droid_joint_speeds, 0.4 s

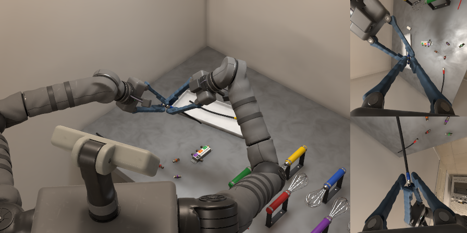R joints 52 31 -22 87 -130 113 69, 620 -150 261, 15 76 -63, -91 -15 -39, 17. L joints 94 22 -90 96 91 -53 132, 606 -122 282, 39 -63 -67, -43 52 -74, 8. Camera -781 -170 1515, 73 0 -68, -3 -100 -4

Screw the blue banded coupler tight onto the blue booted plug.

[0.00, 0.00, 0.00, 0.00, 0.00, 0.00, 0.00, 1.00, 0.00, 0.00, 0.00, 0.00, 0.01, 0.00, -0.04, 1.00]
